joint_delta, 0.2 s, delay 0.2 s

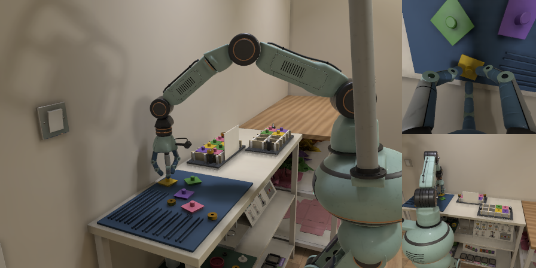R joints -18 52 70 -3 51 -51, 577 199 55, 0 0 -100, 31 95 0, 30, tips 0 -23 146, 20 12 147, -20 12 146. Torso joints 286. Base. Camera -110 1157 537, 47 -84 -28, -88 -48 -4

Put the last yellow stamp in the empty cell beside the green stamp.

R501516497499487500491t500504500i496497500m504498500 B500500500
